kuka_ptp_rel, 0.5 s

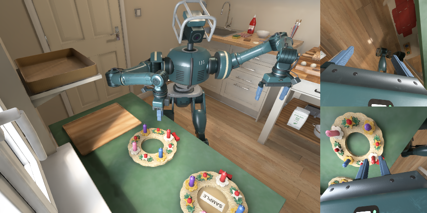R joints 96 45 -79 103 -82 104 -16, 445 -190 154, 0 0 -100, -97 23 0, 29. L joints -21 126 34 100 124 -91 28, 408 349 236, 0 0 -100, 0 -100 0, 110. Torso joints 263. Base. Camera 1138 -190 705, -82 0 -58, 0 100 -1

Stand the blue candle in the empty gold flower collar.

R: PTP_REL {A1 -0.19, A2 6.27, A3 2.54, A4 15.68, A5 4.52, A6 -0.14, A7 9.99}
L: PTP_REL {A1 -0.06, A2 0.05, A3 0.01, A4 -0.05, A5 0.02, A6 0.02, A7 -0.02}
